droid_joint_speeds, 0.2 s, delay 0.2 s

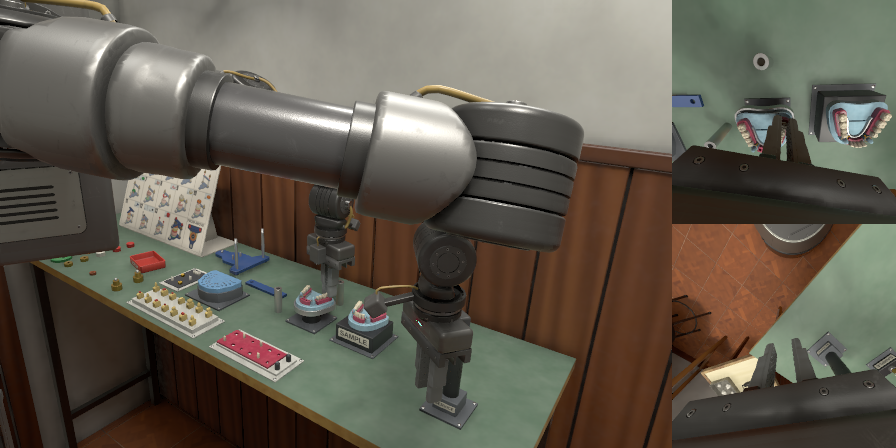R joints 81 36 -103 97 -72 -9 159, 503 -268 138, 0 1 -100, 15 99 1, 23. L joints 79 14 -114 73 -62 -2 -17, 555 159 78, 0 0 -100, 22 -98 0, 9. Torso joints 919. Base. Camera 115 -726 587, 43 84 -34, 89 -45 2

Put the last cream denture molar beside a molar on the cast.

[0.00, 0.00, 0.00, 0.00, 0.00, 0.00, 0.00, 0.79, 0.00, 0.00, 0.00, 0.00, 0.00, -0.01, 0.00, 0.83, 0.000, 0.000, 0.000, 0.00]
